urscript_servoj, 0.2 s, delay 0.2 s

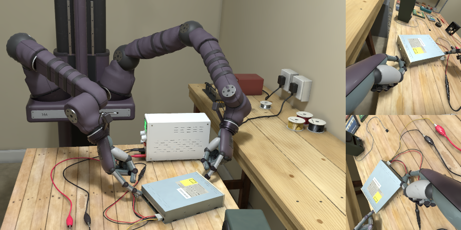R joints -5 69 33 65 -38 34 103, 746 185 79, -7 91 -40, 56 -30 -78, 0, tips 34 89 105, 29 117 140, 6 31 68, -8 29 61, -21 30 56. L joints 38 46 19 71 13 45 -7, 657 378 32, -11 -74 -67, -92 -18 35, 0, tips 35 -88 105, 30 -118 140, 5 -32 67, -8 -29 61, -21 -30 56. Torso joints 439. Camera 1770 41 647, -91 20 -36, 20 98 5
servoj([-0.0885, 1.1990, 0.5742, 1.1386, -0.6563, 0.5984, 1.7969]) # right
rq_move(255) # right
set_thumb([0.034, 0.089, 0.105]) # right
set_index([0.029, 0.117, 0.140]) # right
set_middle([0.006, 0.031, 0.068]) # right
set_ring([-0.008, 0.029, 0.061]) # right
set_little([-0.021, 0.030, 0.056]) # right
servoj([0.6652, 0.8067, 0.3287, 1.2332, 0.2304, 0.7866, -0.1142]) # left
rq_move(255) # left
set_thumb([0.035, -0.088, 0.105]) # left
set_index([0.030, -0.118, 0.140]) # left
set_middle([0.005, -0.032, 0.067]) # left
set_ring([-0.008, -0.029, 0.061]) # left
set_little([-0.021, -0.030, 0.056]) # left
set_torso([0.439])

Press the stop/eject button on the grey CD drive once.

servoj([-0.1167, 1.2040, 0.5601, 1.1361, -0.6565, 0.5890, 1.8201]) # right
set_thumb([0.035, 0.089, 0.106]) # right
servoj([0.6422, 0.8032, 0.3240, 1.2525, 0.2316, 0.7632, -0.0993]) # left
set_thumb([0.035, -0.088, 0.106]) # left
set_index([0.030, -0.117, 0.140]) # left
